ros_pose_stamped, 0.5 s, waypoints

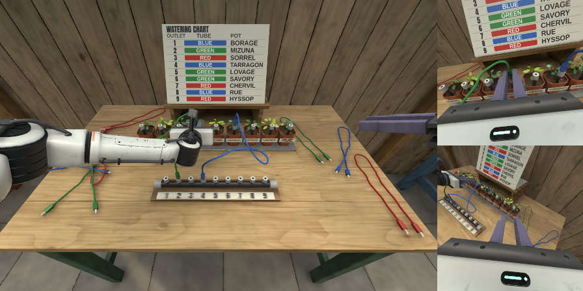R 513 -380 288, 70 45 -56, 54 -84 0, 24. L 702 85 139, 93 1 -37, 1 -100 -1, 13. Base. Head 0 45. Camera 149 0 575, 70 0 -71, 0 -100 0
right_pose: {position: {x: 0.5126, y: -0.3795, z: 0.2876}, orientation: {x: -0.846, y: -0.250, z: -0.452, w: 0.131}}
right_gripper: {position: 0.0244}
left_pose: {position: {x: 0.7016, y: 0.0845, z: 0.1392}, orientation: {x: -0.828, y: -0.002, z: -0.561, w: 0.006}}
left_gripper: {position: 0.0132}
base: {forward: 0.0000, left: 0.0000, turn_left: 0.000}
head: {pan: 0.001, tilt: 0.792}

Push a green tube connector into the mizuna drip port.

right_pose: {position: {x: 0.5148, y: -0.3793, z: 0.2867}, orientation: {x: -0.848, y: -0.253, z: -0.446, w: 0.136}}
left_pose: {position: {x: 0.7030, y: 0.0845, z: 0.1372}, orientation: {x: -0.829, y: -0.002, z: -0.559, w: 0.005}}
left_gripper: {position: 0.0272}
base: {forward: -0.0004, left: 0.0000, turn_left: 0.000}
